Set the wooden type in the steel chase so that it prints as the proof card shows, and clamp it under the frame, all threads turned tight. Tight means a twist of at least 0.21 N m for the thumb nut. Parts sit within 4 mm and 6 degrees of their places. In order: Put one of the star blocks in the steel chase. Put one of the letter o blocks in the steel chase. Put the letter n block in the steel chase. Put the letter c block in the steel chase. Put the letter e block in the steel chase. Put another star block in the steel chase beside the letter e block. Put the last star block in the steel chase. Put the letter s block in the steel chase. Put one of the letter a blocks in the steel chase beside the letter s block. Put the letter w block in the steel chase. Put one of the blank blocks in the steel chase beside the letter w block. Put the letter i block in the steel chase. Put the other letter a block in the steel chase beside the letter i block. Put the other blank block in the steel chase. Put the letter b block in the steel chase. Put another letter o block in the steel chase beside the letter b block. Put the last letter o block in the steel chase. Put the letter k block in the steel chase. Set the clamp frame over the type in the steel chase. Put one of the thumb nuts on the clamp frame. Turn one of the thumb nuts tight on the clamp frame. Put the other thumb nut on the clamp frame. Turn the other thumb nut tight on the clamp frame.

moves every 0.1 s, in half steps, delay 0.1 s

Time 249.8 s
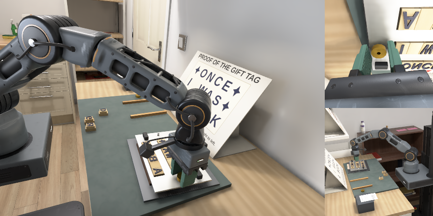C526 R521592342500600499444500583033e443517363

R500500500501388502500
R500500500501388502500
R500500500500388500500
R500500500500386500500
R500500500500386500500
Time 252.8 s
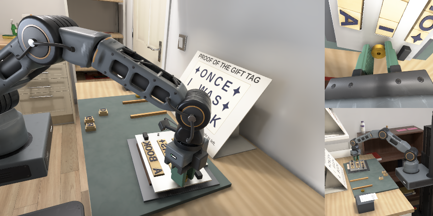C526 R521592342500600500583500555025e443517363

R500500500500612500500
R500500500499612498500
R500500500499612498500
R500500500500614500500
R500500500500614500500
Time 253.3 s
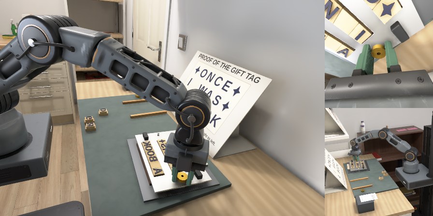C526 R521592342500600500589500455025e443517363

R500500500500614500500
R500500500499612498500
R500500500499612498500
R500500500500612500500
R500500500500612500500
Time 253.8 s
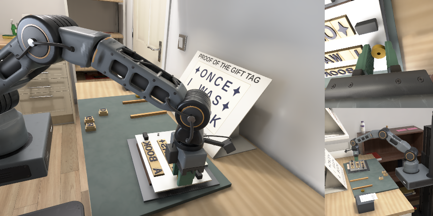C526 R521592342500600500505500400025e443517363

R500500500500614500500
R500500500500614500500
R500500500500614500500
R500500500498612501500
R500500500498612501500
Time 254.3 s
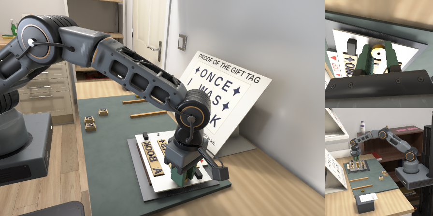C526 R521592342500600500421500439025e443517363

R500500500500612500500
R500500500500612500500
R500498500500614500500
R500498500500614500500
R500498500498614501500
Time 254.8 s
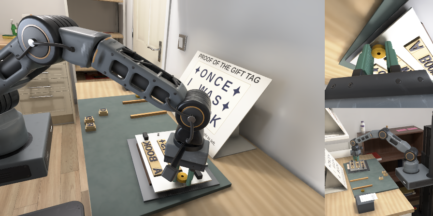C526 R521592342500600500412500548025e443517363

R500498500498612501500
R500498500500612500500
R500498500499606498510
R500498500499566498508
R500498500500524500500
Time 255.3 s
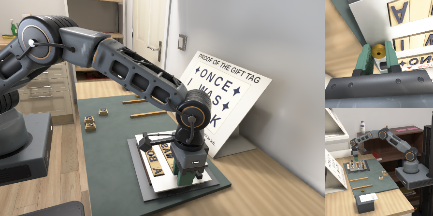C526 R521592342500600500486500599025e443517363

hold
hold
hold
hold
hold
R500500500500452500500
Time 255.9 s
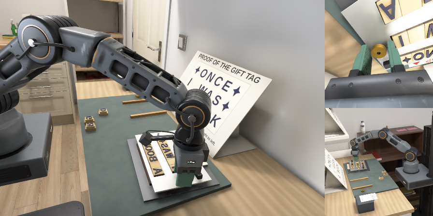C526 R521592342500600500496500600033e443517363

R497500499500406500500
R497500499500388500500
R500500500500388500500
R500500500500386500500
R500500500500386500500
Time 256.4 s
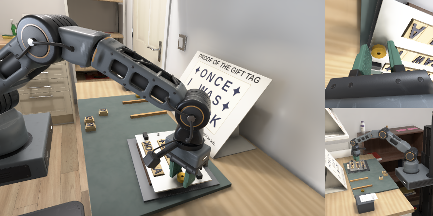C526 R521592342500600500415500552033e443517363

R500500500500388500500
R500500500501388502500
R500500500501388502500
R500500500500388500500
R500500500500388500500
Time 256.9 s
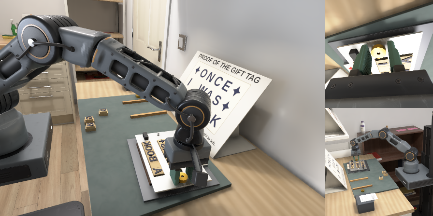C526 R521592342500600500412500452033e443517363

R500500500500388500500
R500500500500386500500
R500500500500388500500
R500500500500388500500
R500500500500386500500
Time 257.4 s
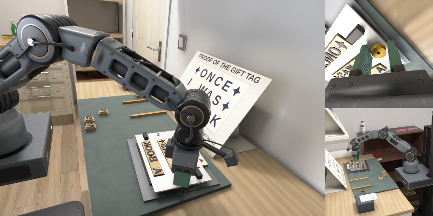C526 R521592342500600500498500400033e443517363

R500500500500386500500
R500500500500388500500
R500500500500388500500
R500500500500388500500
R500500500500388500500
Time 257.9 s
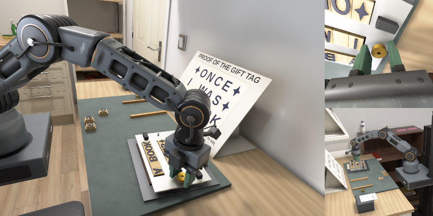C526 R521592342500600500587500450033e443517362

R500500500500388500500
R500500500500388500500
R500498500500388500500
R500500500500386500500
R500500500500394500481
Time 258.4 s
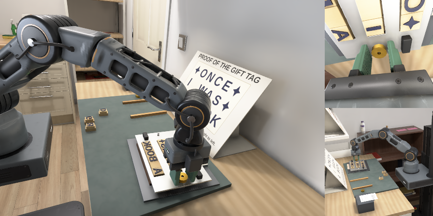C526 R521592342500600500586500551033e443517362

R500500500500434500500
hold
hold
R500500500500500500500
hold
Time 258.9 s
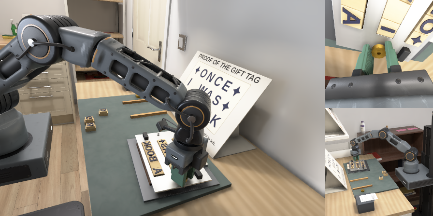C526 R521592342500600500568500573026e443517362

R500500500500508500500
R500500500500546500500
R500500500498588501500
R500500500498610501500
R500500500500612500500
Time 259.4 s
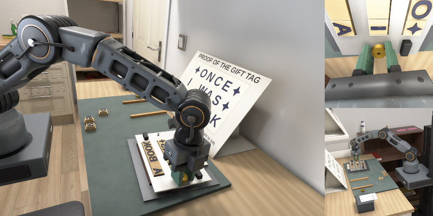C526 R521592342500600500596500527025e443517362

R500500500500612500500
R500500500500614500500
R500500500500612500500
R500500500500612500500
R500500500500612500500
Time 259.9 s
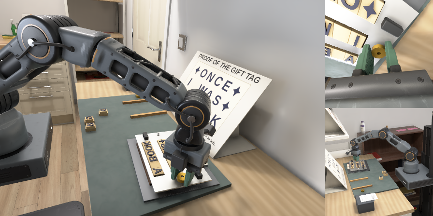C526 R521592342500600500578500438025e443517362

R500498500500614500500
R500498500500614500500
R500498500500612500500
R500498500500612500500
R500498500500614500500
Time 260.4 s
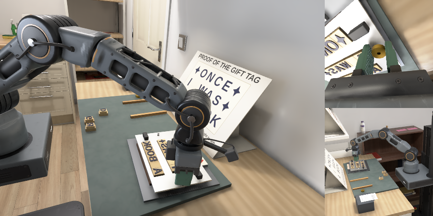C526 R521592342500600500474500403025e443517363

R500498500500612500500
R500498500500612500500
R500498500500612500500
R500498500500612500500
R500498500500614500500
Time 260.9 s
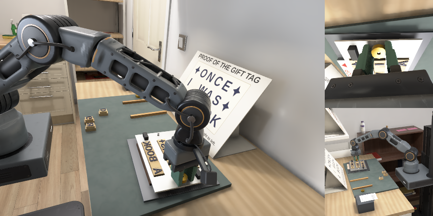C526 R521592342500600500407500464025e443517363

R500498500500614500500
R500498500500616500500
R500500500500616500500
R500500500500616500500
R500500500500606500500
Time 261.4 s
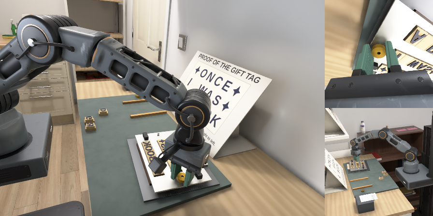C526 R521592342500600500430500571028e443517362

R500500500500568500500
R500500500500526500500
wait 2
R500500500500500500510
R500500500500500500508
hold
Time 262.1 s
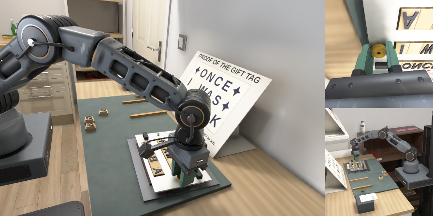C526 R521592342500600500454500589027e443517362

hold
R500496500
R500480500
R498466504500498500500
R491472521500486500500
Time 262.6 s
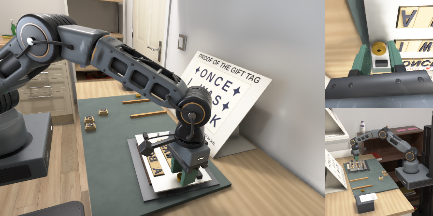C526 R521589342500600500454500589035e443517363

R488486546500470500500
R476494583500448500500
R466494612500428500500
R460494627500416500500
R460494630500414500500
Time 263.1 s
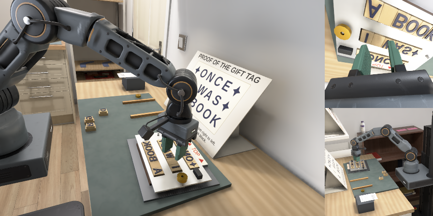C526 R514586366501600500415501553035e435506374

R461496631501414502500
R459496632501414502500
R461496631501414502500
R461496631500414500500
R461496631500414500500
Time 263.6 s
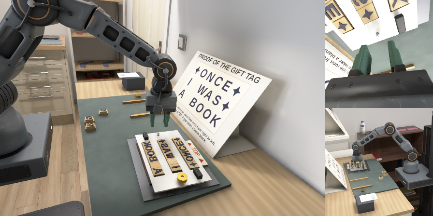C526 R503585401500600499403500475035e427500387

R459498632501414502500
R461498631501414502500
R461500631501414502500
R459500632501414502500
R461500631501414502500
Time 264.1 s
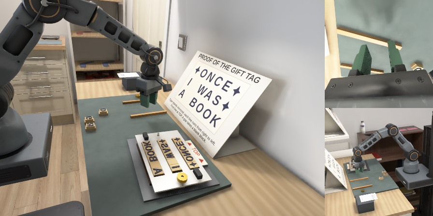C526 R492585437500600499452499412035e424501401

R461500631503414501500
R461502631501414502500
R461502631500416500500
R463502623502420499500
R472502595503438501500
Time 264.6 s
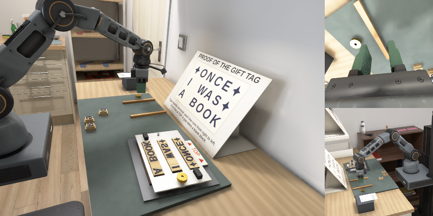C526 R481585472500600499529499404035e422508417

R482504561501460502500
R492514530500480500500
R497520511
R500516500
hold
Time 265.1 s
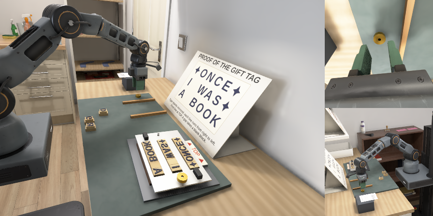C526 R478588480500600499547499412035e423513422

hold
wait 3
R503498501
hold
R502500499
hold
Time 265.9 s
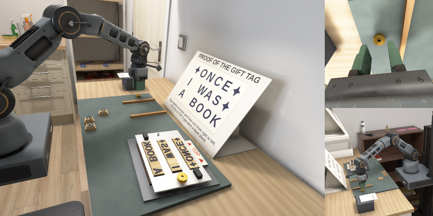C526 R479588480500600500547499412035e423513422

hold
R499518498501492502500
R499534498501486502500
R499538498500490500500
R498534501
R498526501
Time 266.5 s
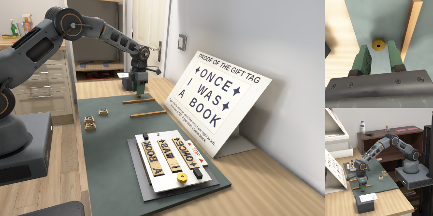C526 R479594480500600500553500415035e424515424

R500520500500500500479
hold
hold
hold
hold
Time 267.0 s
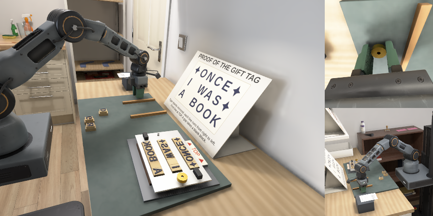C526 R479598480500600500553500415027e425516424

hold
R500496500
R500472500
R502448496500496500500
R507446480500484500500
R514456457500468500500
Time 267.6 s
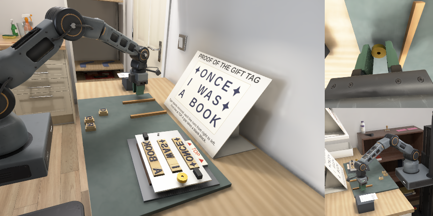C526 R479591479500600500555500416027e423512422

R522474422500442500500
R531490394500420500500
R537498379500410500500
R537494377498406501500
R537488377498406501500
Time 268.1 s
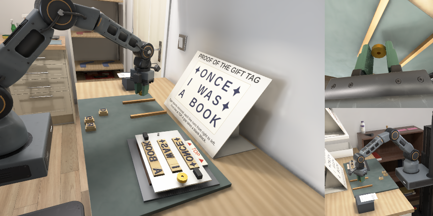C526 R486586454500600501594500467027e423503407

R538486378500406500500
R537488377500404500500
R536488375500404500500
R537490377499406498500
R539492376499406498500
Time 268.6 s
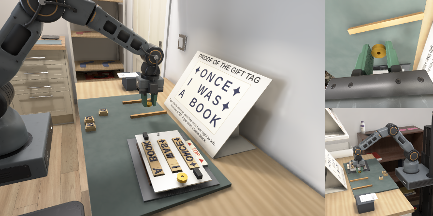C526 R496583421499600501585500553027e424499393

R537494379498406501500
R535494385500410500500
R528496412499432498500
R517500442499454498500
R510512473498476501500
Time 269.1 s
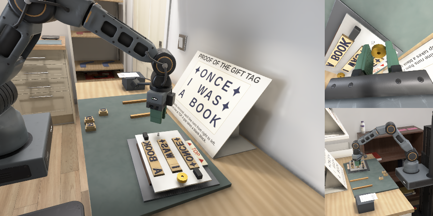C526 R505581392500600500527500596027e428500383

R505520493
R500516500
hold
hold
hold
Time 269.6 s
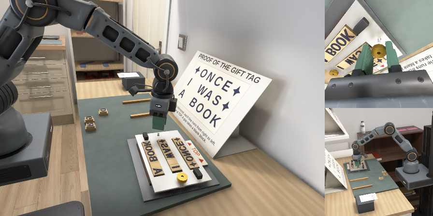C526 R505585390499600500520500598027e429501383

R501514502501500497500
R501526502
R500524500
R500516500
R500512500
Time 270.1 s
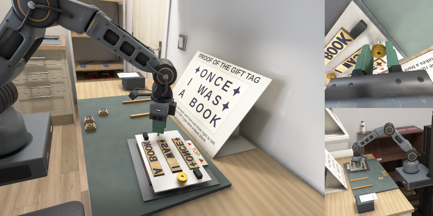C526 R505589391500600500520500598027e430502383

R500512500
R500510500
R500510500500508500500
R501506502500548500500
R500504500500592500500
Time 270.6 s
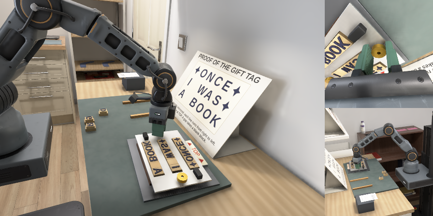C526 R505591390500600500527500596027e431502384

R500504500500614500500
R500504500500618500500
R501504502500618500500
R501504502500618500500
R501504502500618500500
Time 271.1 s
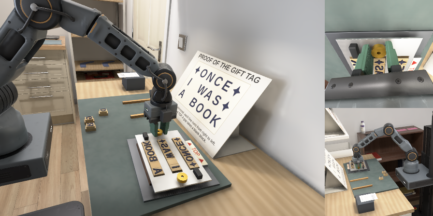C526 R505591390500600500593500536027e431502383

R501504502500618500500
R501504502500618500500
R501504502500618500500
R501504502500618500500
R501504502500618500500
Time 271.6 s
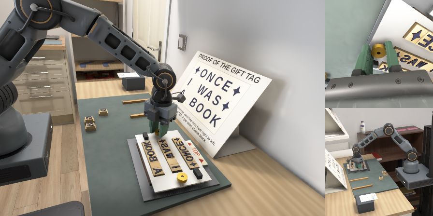C526 R505592390500600500567500426027e431502383

R501504502500620500500
R501504502500618500500
R501504502500618500500
R501504502500618500500
R503504501500618500500
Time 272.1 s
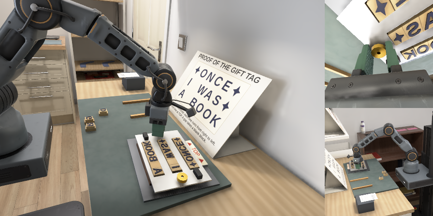C526 R505592391500600500465500406027e431502383

R503504501500618500500
R503504501500618500500
R503504501500618500500
R501504502500618500500
R501504502500618500500
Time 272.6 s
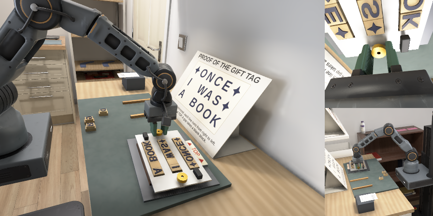C526 R505592391500600500402500478027e431502383

R500504500500618500500
R500504500500618500500
R500504500500618500500
R500506500500610500500
R500504500500570500500
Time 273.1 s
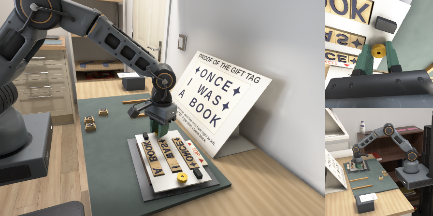C526 R505592391501600500435500576027e431502383

R500504500501526502500
hold
hold
R500506500500500500510
R500506500500500500506
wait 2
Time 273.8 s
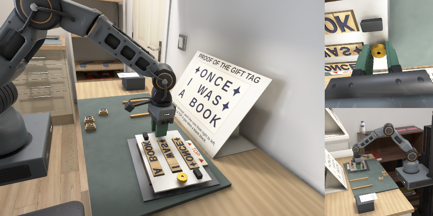C526 R505592391501600500462500592027e431502383

hold
hold
R500498500500492500500
R500498500500454500500
R500498500500412500500
